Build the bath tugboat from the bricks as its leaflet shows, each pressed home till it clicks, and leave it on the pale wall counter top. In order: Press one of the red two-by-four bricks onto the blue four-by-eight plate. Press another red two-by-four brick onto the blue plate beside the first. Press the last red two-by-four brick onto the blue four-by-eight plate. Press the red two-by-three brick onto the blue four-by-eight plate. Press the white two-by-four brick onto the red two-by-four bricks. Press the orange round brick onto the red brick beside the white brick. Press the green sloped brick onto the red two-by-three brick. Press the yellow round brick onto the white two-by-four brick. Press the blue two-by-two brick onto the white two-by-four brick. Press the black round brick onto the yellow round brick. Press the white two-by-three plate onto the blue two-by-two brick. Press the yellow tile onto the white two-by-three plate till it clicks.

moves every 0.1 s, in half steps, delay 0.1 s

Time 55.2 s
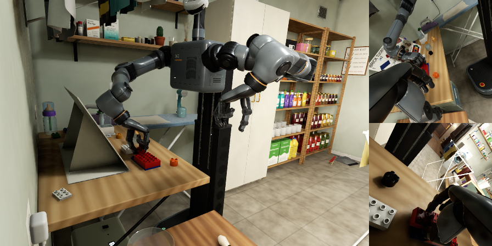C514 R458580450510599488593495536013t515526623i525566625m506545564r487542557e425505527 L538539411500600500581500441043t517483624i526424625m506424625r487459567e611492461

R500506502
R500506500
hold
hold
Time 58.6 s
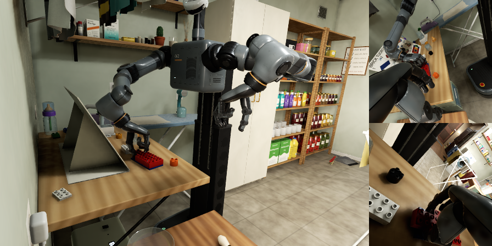C514 R459581450511599488590495542018t512523623i526569625m506545564r486543557e428506525 L538539411500600500581500441043t517483624i526424625m506424625r487459567e611492461

R507466507i500504500m500498507r500497507
R518472511t502499500m500500506r500499506
R527484516i500499500m500500504
R529498517t501501500m500501503r500500502
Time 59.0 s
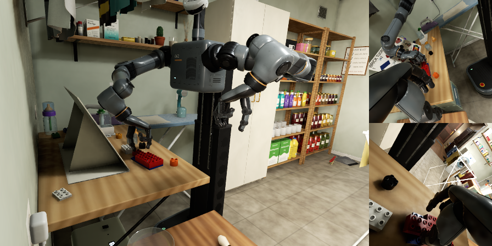C514 R461574452511599488590495542025t516517623i526575625m506543572r487540565e423503527 L538539411500600500581500441043t517483624i526424625m506424625r487459567e611492461

R518512511m500500502
R505518503r500500501
R500518502
R500516500
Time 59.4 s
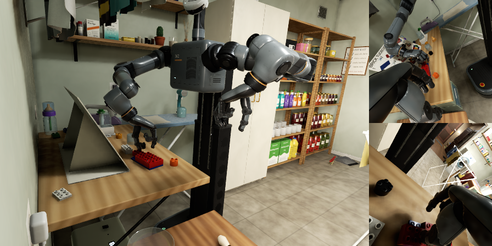C514 R465577454511599488590495542024t517518623i526574625m506544575r487540566e424505528 L538539411500600500581500441043t517483624i526424625m506424625r487459567e611492461

R500514500
R500518500t500499501
hold
R500516500
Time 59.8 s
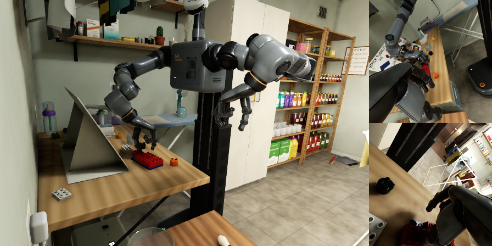C514 R464578454510599487591496542023t516519623i526574625m506544575r487541566e424505528 L538539412500600500581500441043t517483624i526424625m506424625r487459567e611492461

R500508500t501499501
R500498500t501498501
R500486498
R500476500e494484499
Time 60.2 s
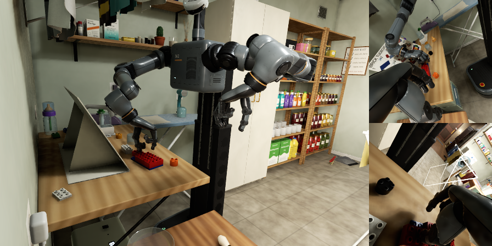C514 R465577454510599488590496542024t517518624i526574625m506544575r487541566e423505528 L538539411500600500581500441043t517483624i526424625m506424625r487459567e611492461

R500480502t500501500
hold
hold
hold
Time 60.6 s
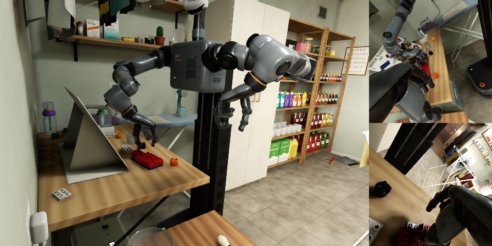C514 R465574454511599488590495542024t517518624i526574625m506544575r487541566e422503528 L538539411500600500581500441043t517483624i526424625m506424625r487459567e611492461

hold
Rt500497500i500505501m500500504
Rt499487501i501513502m500503521
Rt500477500i502523500m500523541
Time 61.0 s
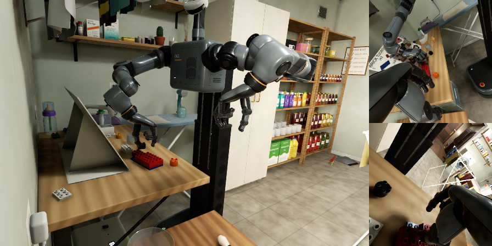C514 R465574454511599488590495542027t517517624i526577626m506543578r487541566e422503528 L538539411500600500581500441043t517483624i526424625m506424625r487459567e611492461

Rt500474498i502523499m500555543
Rt500481497m500553527
Ri501509498m500536508
Rm500518499
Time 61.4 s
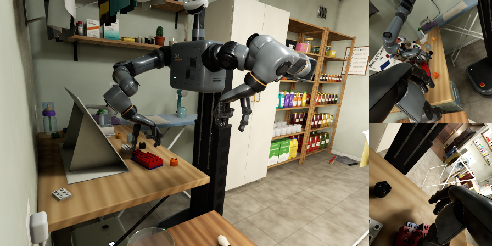C514 R465574454511599488590495542093t517489622i529602624m506595626r487541566e422503528 L538539411500600500581500441043t517483624i526424625m506424625r487459567e611492461

hold
R500498500t500502501i499494501m500499499
R500490500500502500500t500508502i499489501m500490500
R498484502500508500500t500511502i499489501m500488500
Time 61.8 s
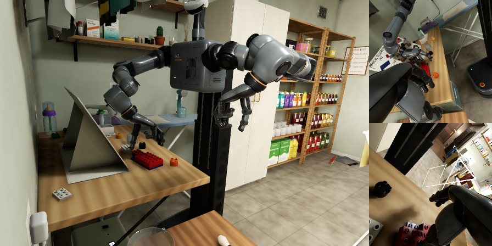C514 R465574454511599488590495542096t516488622i529601625m506604625r487541566e422502529 L538539411500600500581500441043t517483624i526424625m506424625r487459567e611492461

R491486506504528497500t500513501i499489500m500488500
R485492509507552495500i499489500m500488500
R480498514509570494500i499489500m500488500e452500565
R476502514511580494500t500505499i500496500m500495500e450492574
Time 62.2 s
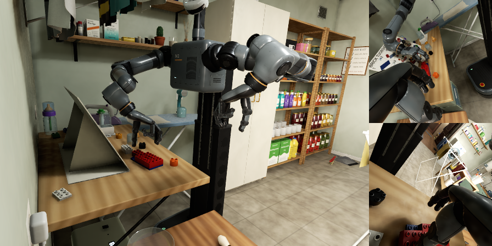C514 R462571455510599489599492514068t517503624i527586625m506588625r487541566e414502538 L538539411500600500581500441043t517483624i526424625m506424625r487459567e611492461

R476502514511584494500t500509500i500496500m500495500e454488575
R476504514509584494500t500502500i500499500m500498500e460480572
R478502514508580497500t501511500i499492499m500492499r500500498
R480502514508576497500t500501500i500498500m500498500r500500501e475478555
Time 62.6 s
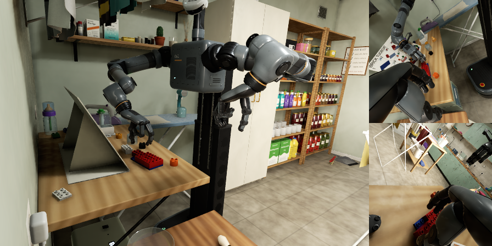C514 R457572458507599492587490452057t517508624i527582625m506582625r487541566e405497553 L538539411500600500581500441043t517483624i526424625m506424625r487459567e611492461

R482502513506574497500t500503500r500500501e488516559
R484504513506572497500t500500499e499548565
R482502511506572497500i500501500m500501500e513570561
R478502512506578499500e526584556
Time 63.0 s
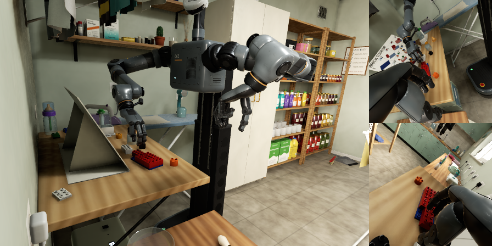C514 R453572461506600495548493413050t517513624i527580625m506580625r487541567e405506566 L538539411500600500581500441043t517483624i526424625m506424625r487459567e611492461

R476504512504584501500e535586547
R476504512504588501500e540578530
R476504512506588501500
R474504513507588503500
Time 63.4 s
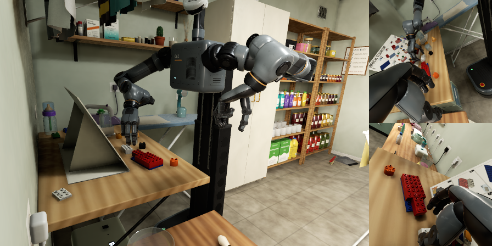C514 R448573464504600497486497401051t517513623i527580625m506580625r487541567e413522573 L538539411500600500581500441043t517483624i526424625m506424625r487459567e611492461

R474504513505586503500
R476504512505584503500
R480508514505576503500e542538462
R486510511505556503500e531524468
